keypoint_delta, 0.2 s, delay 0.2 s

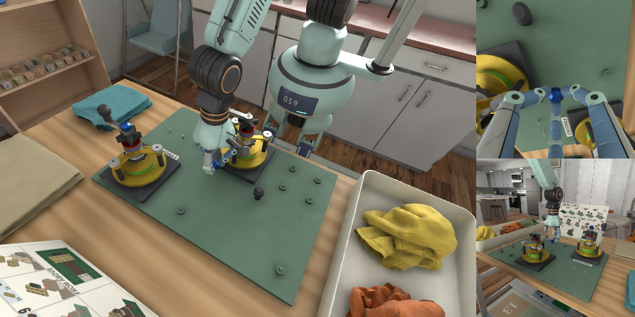R -26 461 387, -1 100 -1, -96 -1 -26, 19, tips 0 -17 146, 15 9 146, -15 9 146. Base. Camera 553, 6 75 66, 100 -8 0

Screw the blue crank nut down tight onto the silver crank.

R516446517478500512523501494t500513494i484491491m516490491 B500500500
